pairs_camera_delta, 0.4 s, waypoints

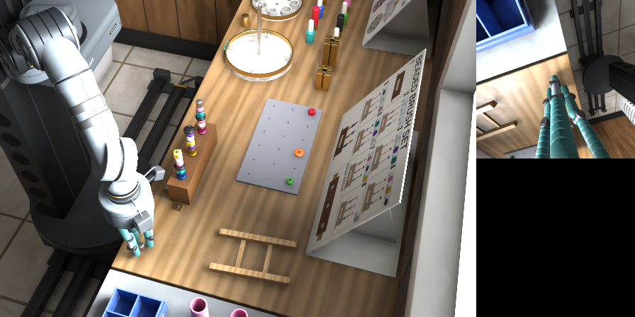R -211 184 1266, 2 62 79, -99 11 -6, 24. Base. Camera 1122, -2 -62 -78

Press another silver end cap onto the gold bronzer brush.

position x=+1 y=+4 z=+5 rotation rx=+0.0 ry=-0.3 rz=+0.2 | base forward=+0 left=-1 turn_left=+0.0
